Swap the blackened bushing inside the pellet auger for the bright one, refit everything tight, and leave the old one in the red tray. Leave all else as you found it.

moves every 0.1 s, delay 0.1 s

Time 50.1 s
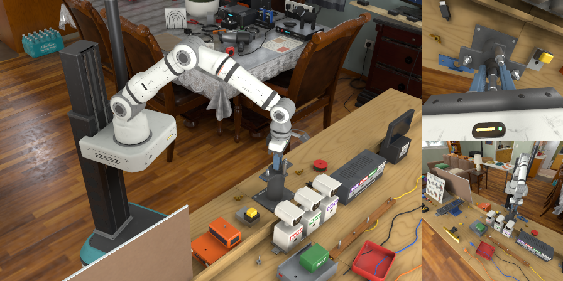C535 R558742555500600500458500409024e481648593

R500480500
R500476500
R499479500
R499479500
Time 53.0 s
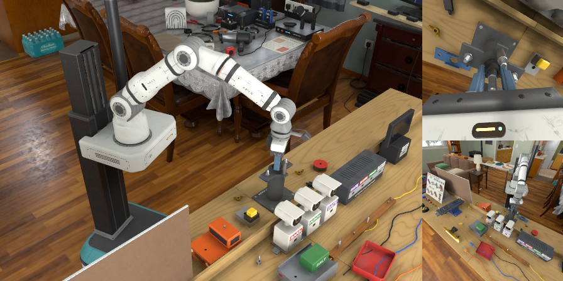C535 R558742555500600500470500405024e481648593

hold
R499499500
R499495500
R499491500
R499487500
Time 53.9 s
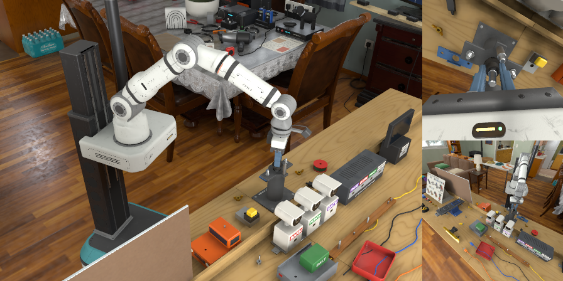C535 R558736555500600500470500405024e480646594

hold
hold
hold
R500487500
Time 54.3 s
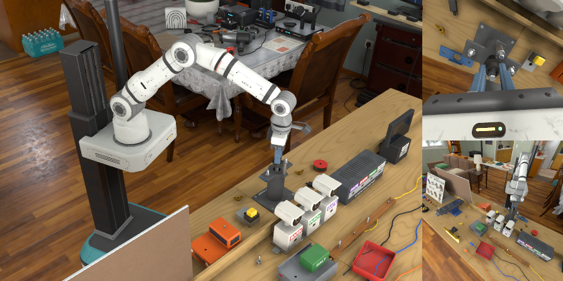C535 R558735555500600500470500405023e479646594

R500473500
R500456500
R497450499
R487458494500504500500
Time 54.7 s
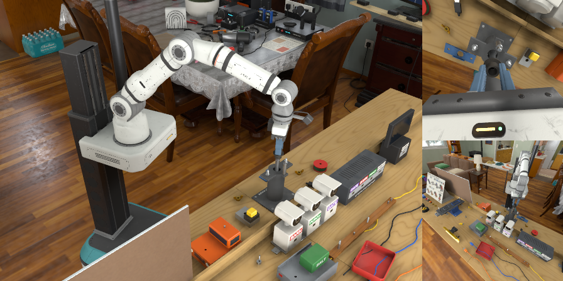C535 R558720555500600500470500405023e476643595

R474476488500508500500
R464501482500511500500
R458520480500512500500
R457532479500513501500
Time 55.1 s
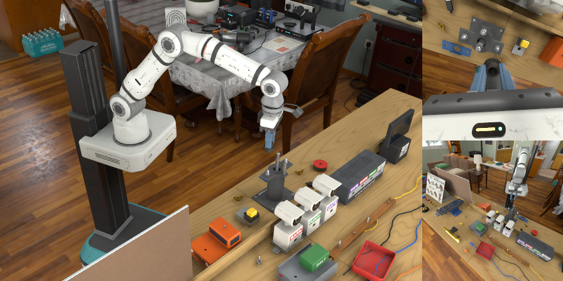C535 R547716550501600500459500409023e469637595

R458535480500513501500
R460536481500513500500
R460537481500513500500
R461538481499513500500
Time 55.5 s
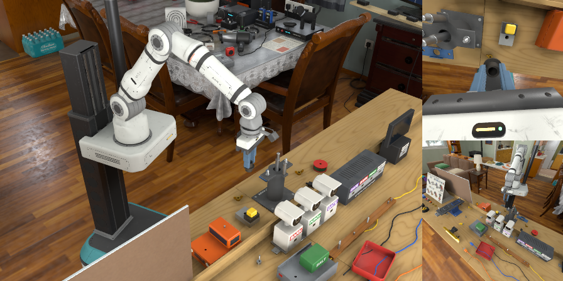C535 R527733540500600500440501420023e461634590

R462539481499513501500
R463540482500513501500
R464541483500513500500
R466543484500513500500
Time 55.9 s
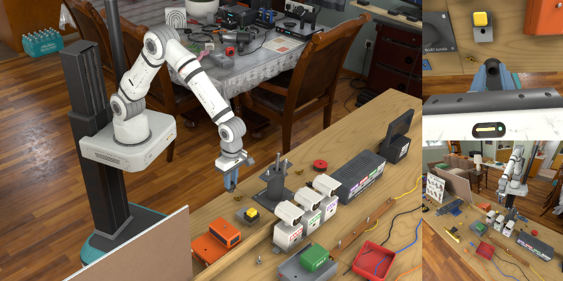C535 R511751532500600500426500433023e458636583

R469544485500512500500
R477544489500510500500
R485541493499508500500
R493530497499505500500
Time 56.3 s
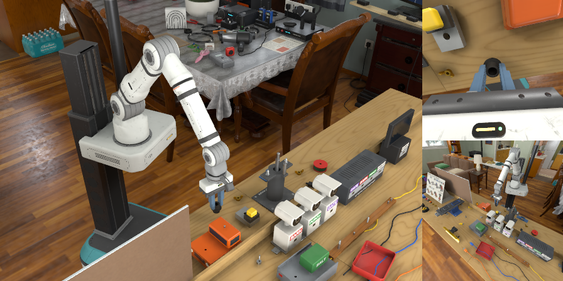C535 R501769527500600500417500445023e460642574

R498517499
R500507500
hold
hold
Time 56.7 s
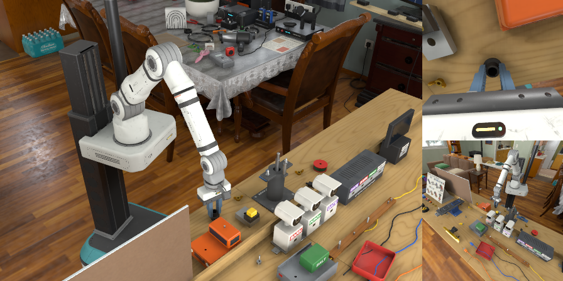C535 R501774527500600500416500446023e461644572

R500502500500500500517
hold
hold
R500501500
hold
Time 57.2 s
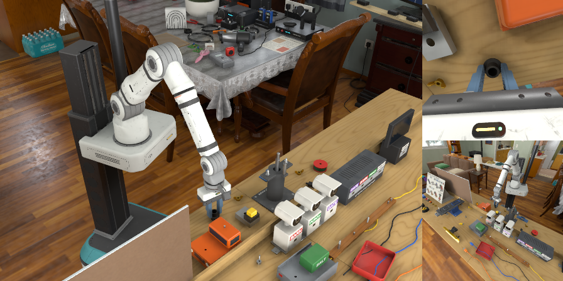C535 R501774527500600500416500447035e461645572

hold
R500494500
R500483500
R498470495
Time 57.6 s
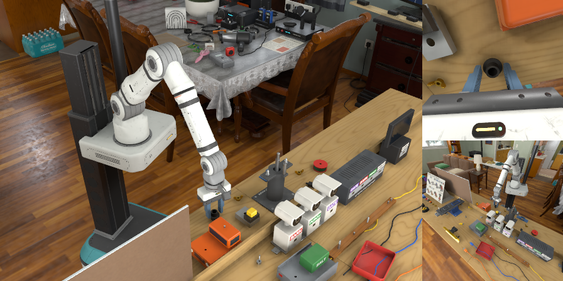C535 R501773527500600500416500446040e460643574

R493461487
R488460476501501500500
R483467466
R480478457
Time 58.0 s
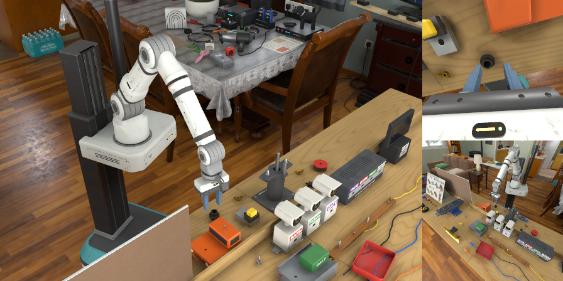C535 R497757520500600500415500447040e453638575

R478487453
R477494452500501500500
R476500452
R476506452499501501500
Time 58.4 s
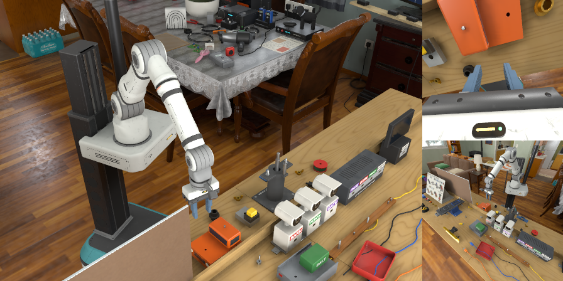C535 R488752500501600501415501448040e448643565

R477510453
R479517456499501500500
R480524459
R484528468
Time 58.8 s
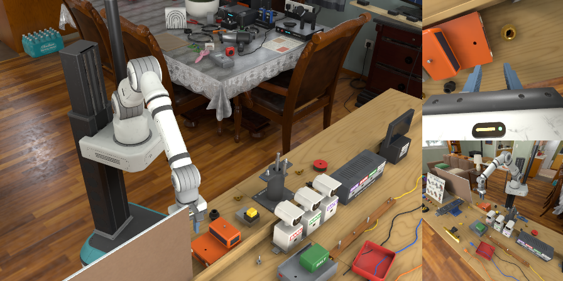C535 R478758481500600500414500449040e446654553

R491526481
R497518492
R499508498
hold
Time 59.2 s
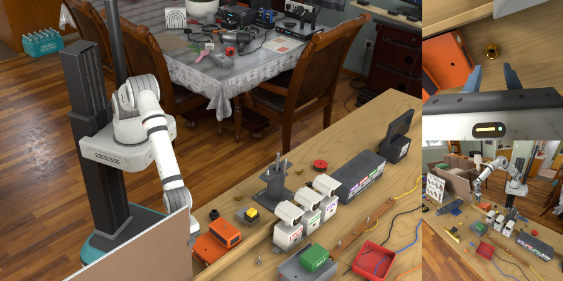C535 R475767474500600500414500449040e445661548

hold
hold
R505507492
R508514486
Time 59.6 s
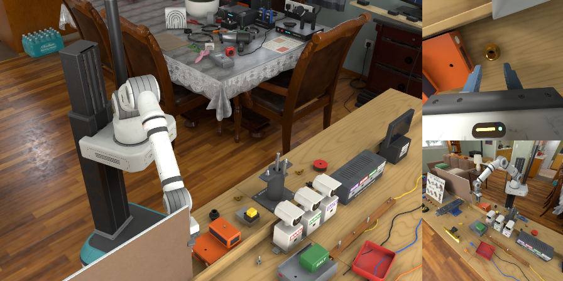C535 R475767473500600499414500449040e446662547

R507518488
R503514494
R501507498
hold
